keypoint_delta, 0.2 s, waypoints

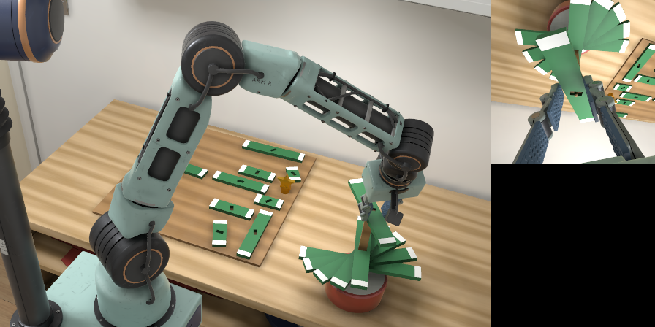R 297 829 925, 3 90 43, -99 9 -13, 33. Base. Camera 1105, 2 61 79, 100 -4 0

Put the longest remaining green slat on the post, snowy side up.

R500522500490502498509500501 B500500500
